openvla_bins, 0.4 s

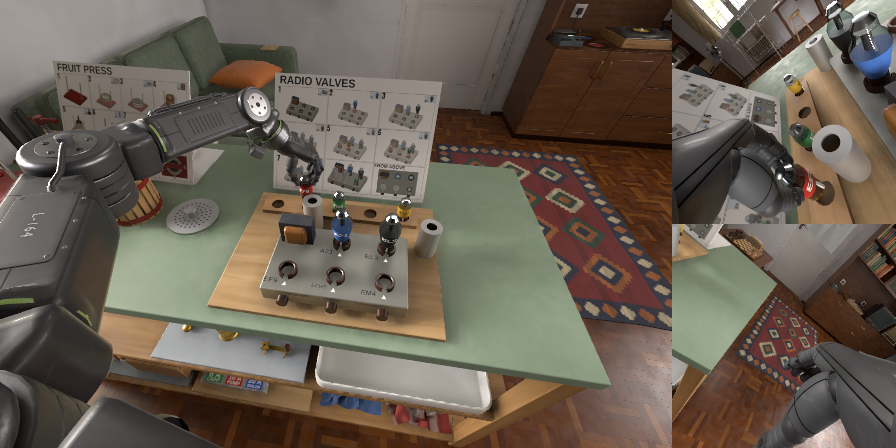R 520 207 290, 0 70 72, 33 -68 66, 81, tips 13 -10 103, 18 89 104, 3 90 105, -11 90 102, -24 88 86. L -72 -102 692, 0 69 72, -98 14 -13, 24, tips 12 -20 104, 18 -57 106, 3 -56 105, -10 -50 102, -24 -52 91. Base. Head 19 46. Camera 537, 0 -69 -72

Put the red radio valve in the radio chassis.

128 128 128 128 128 128 255 128 128 128 128 128 128 128 128 128 128 128 128 128 128 128 124 114 59 128 128 128 25 128 124 126 128 130 127 128 130 127 128 128 128 128 128 128 128 128 128 128 128
